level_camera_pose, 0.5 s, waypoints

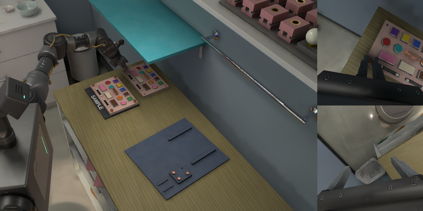R -55 1032 348, 0 100 0, -14 0 99, 110. L -189 1246 1602, 33 88 34, 73 0 -69, 13. Base. Camera 1289, 0 69 72, 100 0 0
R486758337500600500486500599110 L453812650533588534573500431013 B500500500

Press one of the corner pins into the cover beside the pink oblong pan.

L453816651533588534572500431000
